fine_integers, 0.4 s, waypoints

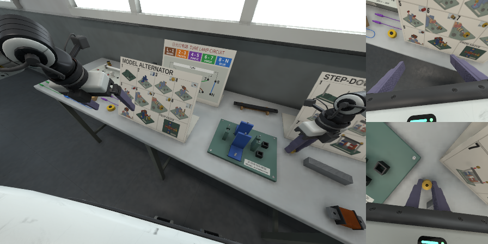R 507 -394 18, 1 0 -100, 33 -94 0, 26. L 429 342 192, 41 7 -91, 18 -98 0, 128. Base. Head 12 48. Camera 147 17 494, 65 14 -75, 21 -98 0
50734,-39380,1771,-30976,-5215,-125,2636,42932,34224,19222,-30225,-2681,-6596,12800,0,0,0,2140,8438

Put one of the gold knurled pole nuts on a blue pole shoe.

50746,-39402,3074,-30947,-5206,-126,0,42934,34217,19226,-30226,-2679,-6597,12800,-15,2,-1,2140,8438
